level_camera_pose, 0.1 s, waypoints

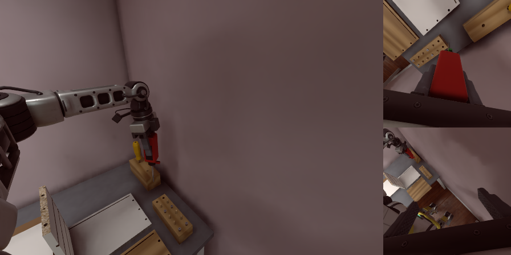R 262 -169 9, -9 83 56, 99 0 16, 110. L -145 333 497, 12 99 -2, 16 0 99, 42. Base. Head 31 27. Camera 1369, 0 45 89, 100 0 0
R566458252491583556599500516110 L464583374512599498516500599042 B500500500 E500500

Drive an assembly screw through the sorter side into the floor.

R566458252491583556599499516110 L469584365512599494540500592032
